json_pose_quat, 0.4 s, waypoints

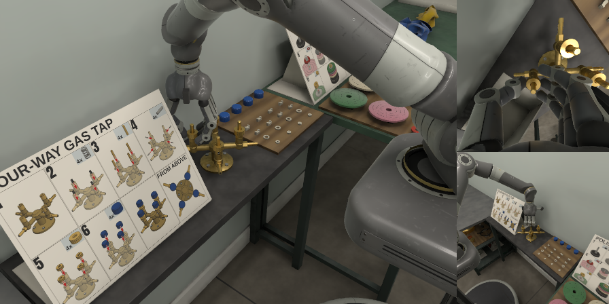R 634 25 113, 0 0 -100, -80 -60 0, 24, tips 0 -24 176, 30 18 177, 0 24 178, -30 20 176. Base. Camera 8 666 727, 49 -62 -61, -79 -62 0
{"arm": {"position": [0.634, 0.025, 0.113], "rotation": [0.000, 0.895, -0.446, -0.001], "gripper": 0.024, "thumb": [0.000, -0.024, 0.176], "index": [0.030, 0.018, 0.177], "middle": [0.000, 0.024, 0.178], "ring": [-0.030, 0.020, 0.176]}, "base": [0.000, 0.000, 0.000]}

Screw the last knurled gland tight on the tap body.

{"arm": {"position": [0.633, 0.025, 0.113], "rotation": [0.000, 0.716, -0.698, -0.001], "gripper": 0.009, "thumb": [0.000, -0.015, 0.173], "index": [0.030, 0.018, 0.176], "middle": [0.000, 0.017, 0.176], "ring": [-0.030, 0.019, 0.177]}}
